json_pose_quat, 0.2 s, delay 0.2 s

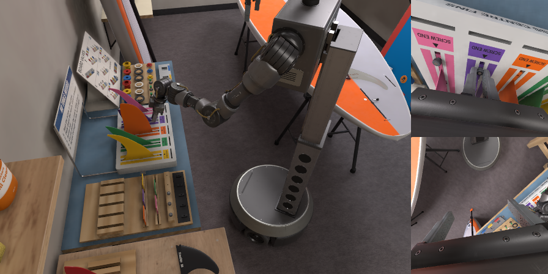R 302 -96 507, 0 0 -100, 0 100 0, 110. L 644 289 45, 28 21 -94, -61 80 0, 13. Base. Camera -126 1166 1105, 32 -60 -73, -89 -46 -1
{"right": {"position": [0.302, -0.096, 0.507], "rotation": [0.000, -0.001, -1.000, 0.000], "gripper": 0.110}, "left": {"position": [0.644, 0.289, 0.045], "rotation": [0.168, -0.314, 0.933, 0.057], "gripper": 0.013}, "base": [0.000, 0.000, 0.000]}

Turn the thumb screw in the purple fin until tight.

{"left": {"position": [0.645, 0.288, 0.044], "rotation": [0.176, -0.197, 0.964, 0.034], "gripper": 0.009}, "base": [0.000, 0.000, 0.001]}
